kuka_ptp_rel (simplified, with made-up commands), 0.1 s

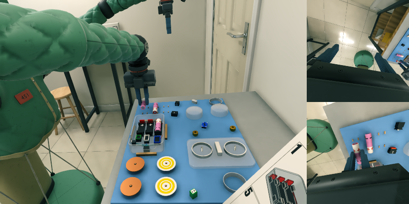R joints 119 34 -112 119 -72 75 -10, 636 -52 57, 0 0 -100, 100 -4 0, 17. L joints 127 52 -109 97 113 -98 43, 762 340 258, 0 0 -100, 0 -100 0, 110. Torso joints 452. Base. Camera 738 -692 402, -9 87 -48, 99 4 -11

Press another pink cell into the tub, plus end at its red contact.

R: PTP_REL {A1 0.74, A2 2.18, A3 -0.81, A4 0.72, A5 -0.05, A6 0.35, A7 -1.53}
R: GRIP(0.0)
L: PTP_REL {A1 0.01, A2 -0.03, A3 0.01, A4 -0.07, A5 0.02, A6 -0.04, A7 -0.03}
